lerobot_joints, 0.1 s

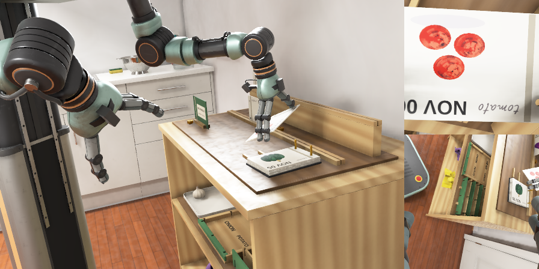R joints -16 9 119 55 -102 -57, 299 -101 210, -11 71 -70, 35 69 64, 126, tips 0 -75 146, 12 74 147, -12 74 147. L joints -5 21 98 8 -85 -101, 425 399 108, 13 21 -97, 23 94 24, 126, tips 0 89 137, 12 -87 138, -12 -88 137. Torso joints 899. Base. Camera 711 -587 390, -46 84 -28, 89 45 -10
{"right_j1.pos": -16.4, "right_j2.pos": 8.6, "right_j3.pos": 119.0, "right_j4.pos": 55.2, "right_j5.pos": -101.9, "right_j6.pos": -57.3, "right_grip.pos": 100, "right_thumb_x.pos": 0.0, "right_thumb_y.pos": -74.9, "right_thumb_z.pos": 145.6, "right_index_x.pos": 11.5, "right_index_y.pos": 73.6, "right_index_z.pos": 146.7, "right_middle_x.pos": -11.5, "right_middle_y.pos": 73.6, "right_middle_z.pos": 146.7, "left_j1.pos": -4.7, "left_j2.pos": 21.1, "left_j3.pos": 97.9, "left_j4.pos": 8.2, "left_j5.pos": -85.5, "left_j6.pos": -101.0, "left_grip.pos": 100, "left_thumb_x.pos": 0.0, "left_thumb_y.pos": 89.0, "left_thumb_z.pos": 136.7, "left_index_x.pos": 11.5, "left_index_y.pos": -86.7, "left_index_z.pos": 138.3, "left_middle_x.pos": -11.5, "left_middle_y.pos": -88.2, "left_middle_z.pos": 137.4, "t1.pos": 899.0, "forward.pos": 0.0, "left.pos": 0.0, "turn_left.pos": 0.0}

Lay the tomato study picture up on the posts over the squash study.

{"right_j1.pos": -16.3, "right_j2.pos": 8.7, "right_j3.pos": 118.9, "right_j4.pos": 55.3, "right_j5.pos": -101.8, "right_j6.pos": -57.4, "right_grip.pos": 100, "right_thumb_x.pos": 0.0, "right_thumb_y.pos": -74.9, "right_thumb_z.pos": 145.6, "right_index_x.pos": 11.5, "right_index_y.pos": 73.6, "right_index_z.pos": 146.8, "right_middle_x.pos": -11.5, "right_middle_y.pos": 73.6, "right_middle_z.pos": 146.8, "left_j1.pos": 8.3, "left_j2.pos": 11.0, "left_j3.pos": 83.5, "left_j4.pos": -1.2, "left_j5.pos": -96.0, "left_j6.pos": -118.1, "left_grip.pos": 100, "left_thumb_x.pos": 0.0, "left_thumb_y.pos": 79.5, "left_thumb_z.pos": 142.0, "left_index_x.pos": 11.5, "left_index_y.pos": -81.9, "left_index_z.pos": 140.7, "left_middle_x.pos": -11.5, "left_middle_y.pos": -79.3, "left_middle_z.pos": 142.2, "t1.pos": 899.1, "forward.pos": 0.1, "left.pos": -0.1, "turn_left.pos": 0.0}
